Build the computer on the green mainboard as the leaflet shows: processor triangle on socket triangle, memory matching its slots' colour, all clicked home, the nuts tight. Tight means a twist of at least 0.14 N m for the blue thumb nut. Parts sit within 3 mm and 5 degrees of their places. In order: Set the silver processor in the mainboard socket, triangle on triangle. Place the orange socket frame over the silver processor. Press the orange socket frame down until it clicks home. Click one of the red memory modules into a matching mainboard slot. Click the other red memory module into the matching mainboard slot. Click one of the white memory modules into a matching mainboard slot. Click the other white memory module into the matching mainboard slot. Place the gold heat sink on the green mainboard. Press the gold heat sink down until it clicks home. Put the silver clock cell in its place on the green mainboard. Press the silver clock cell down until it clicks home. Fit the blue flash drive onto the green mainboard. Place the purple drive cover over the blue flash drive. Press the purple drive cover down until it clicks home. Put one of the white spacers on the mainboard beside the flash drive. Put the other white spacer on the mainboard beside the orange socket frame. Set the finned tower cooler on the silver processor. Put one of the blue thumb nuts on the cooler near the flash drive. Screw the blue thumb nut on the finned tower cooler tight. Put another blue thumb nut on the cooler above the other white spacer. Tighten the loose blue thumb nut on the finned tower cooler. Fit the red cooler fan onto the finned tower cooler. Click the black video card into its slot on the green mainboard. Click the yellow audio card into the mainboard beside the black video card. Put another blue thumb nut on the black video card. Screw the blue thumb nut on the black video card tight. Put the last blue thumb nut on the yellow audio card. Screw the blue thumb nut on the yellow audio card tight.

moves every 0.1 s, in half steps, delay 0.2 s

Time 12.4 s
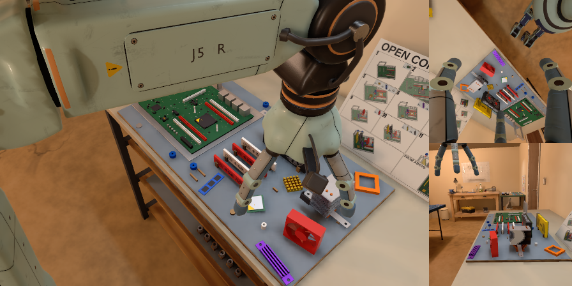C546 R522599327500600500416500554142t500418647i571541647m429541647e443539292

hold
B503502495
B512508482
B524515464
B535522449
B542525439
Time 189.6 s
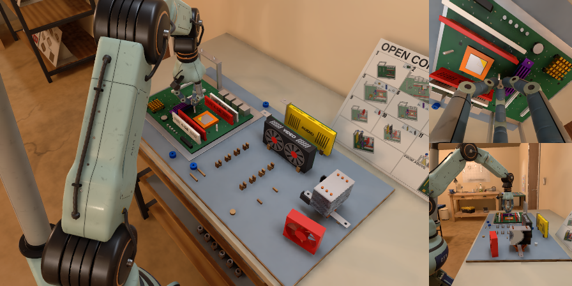C546 R477665460500600500438500578007t500488646i510506646m490505646e464565382

Ri493495496
hold
hold
R503500501
R507502501498498501500
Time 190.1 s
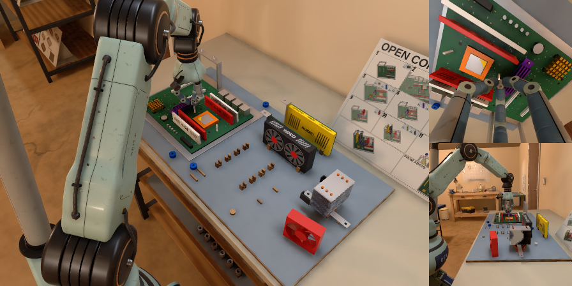C546 R477665460500600500438500578007t500488646i510505646m490505646e464565382

R507506501
R504508500
R500510500
R500510500
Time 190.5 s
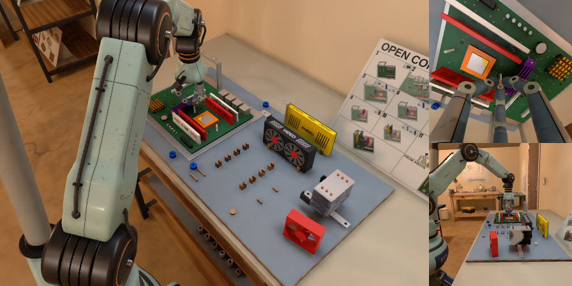C546 R478666460500600500437500578007t500488646i510505646m490505646e465566382

R500510500
R500510500
R500510500
R500512500i493497496m506494496
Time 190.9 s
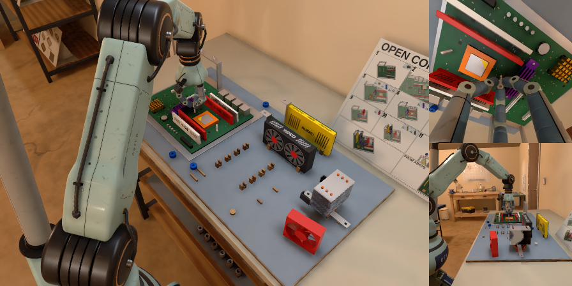C546 R478668460500600500437500578007t500488646i510505646m490505646e465567383

R500512500
R500510500
R500510500
R500510500
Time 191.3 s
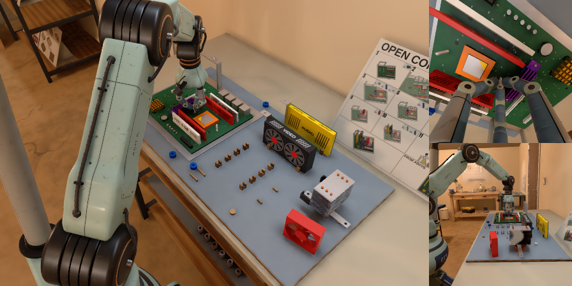C546 R478670460500600500437500578007t500488646i510506646m490505646e465568384

R500510500
R502510499
R502510499
R500508500
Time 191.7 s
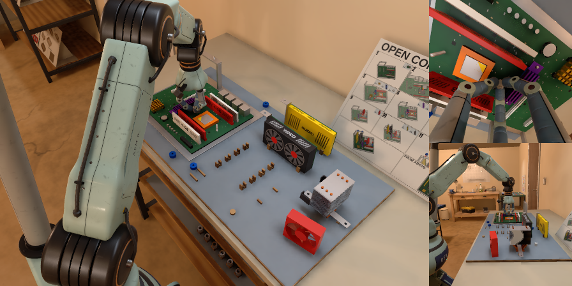C546 R478673460500600500437500578007t500488646i510506646m490505646e465568384

R500506500
R500504500
R500504500
R500504500i494495497m507496496
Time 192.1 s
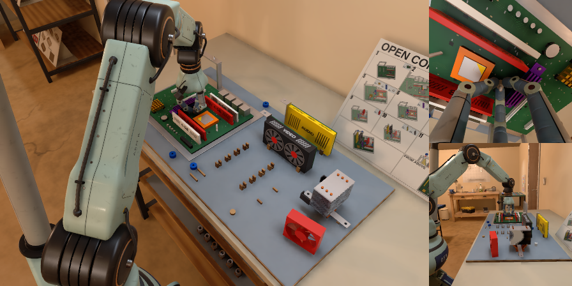C546 R478674460500600500437500578007t500488646i510506646m490505646e465569385

hold
R500502500
hold
hold
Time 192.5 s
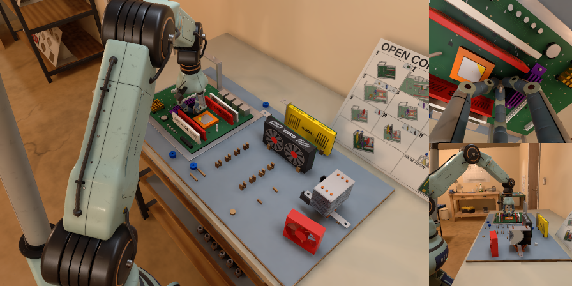C546 R478674460500600500437500578009t500487646i511506646m489506646e465569385

Rt500503499i497498498m504498498
Rt500499500i500500501m501500500
Rt500498500i502501500m498501500
Rt500497500i503502500m497502500
hold
Rt500498500i502501500m498501500
hold
Rt500498500m498501500
Ri501501500
R500498500i502501500
R500490500
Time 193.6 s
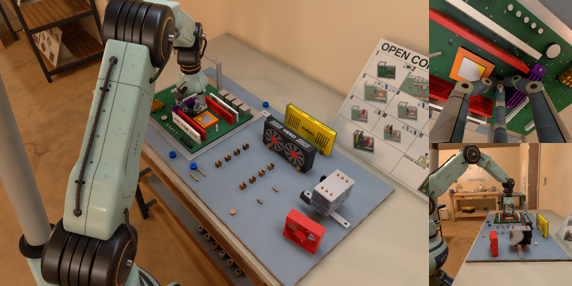C546 R478674460500600500437500578015t500484646i513507646m486508646e465569385

R500478500
R500472500t500500501i500500501
R500474500m499500501
R500480500i500500501
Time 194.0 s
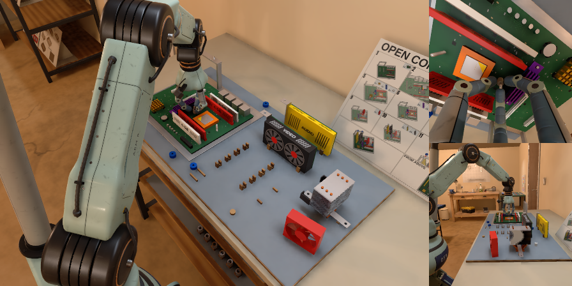C546 R478670460500600500437500578017t500484646i515508646m486508646e465568384

Rm500501501
Rt500499500
hold
hold
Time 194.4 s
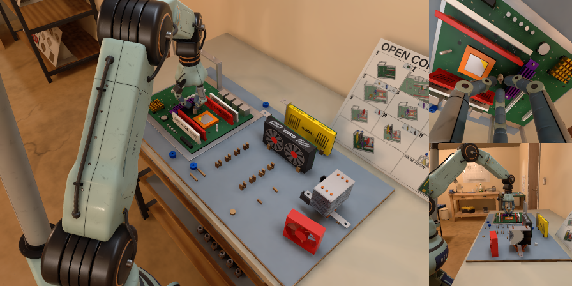C546 R478668460500600500437500578018t500483647i515508647m485509647e465567383

R517488489500502500500t500496500i503502500m496502500
R536478473500504500500
R562470450500506500500i503502500
R585466434500510500500
R595464427500510500500
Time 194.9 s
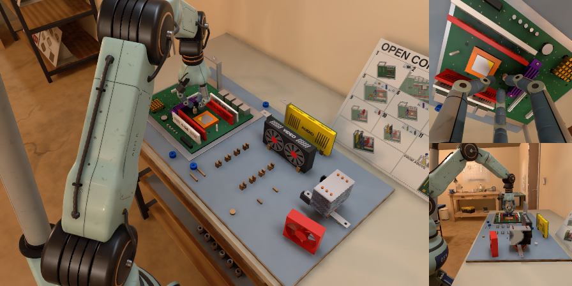C546 R486664454500600500439500579025t500479647i517510647m482511647e468563378

R600464422500510500500
R598464423499510498500
R598464423497510499500
R596468424497512499500
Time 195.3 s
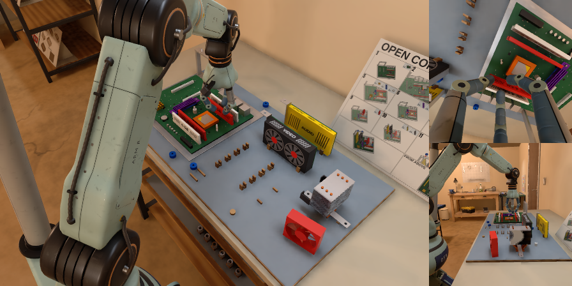C546 R507656437500600501446499584026t500479647i518510647m482511647e473556365

R599470425499512498500
R599476425499510498500
R598482423499510498500
R598490423497510499500
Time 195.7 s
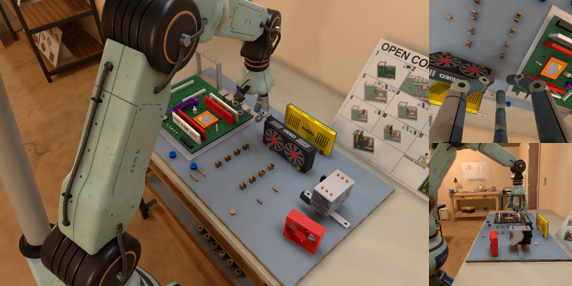C546 R529649420500600500453499588026t500479647i518510647m482511647e478554357

R598498423497510499500
R599510425499510498500
R599520425499512498500
R593538428499510498500
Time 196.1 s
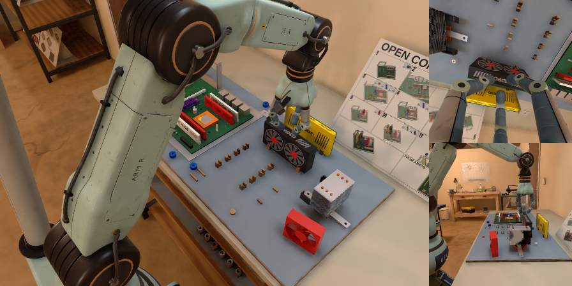C546 R550649403500600500460500592026t500479647i518510647m482511647e486556353

R587554433499508498500
R565566451499508498500
R543572465
R522562482499502498500
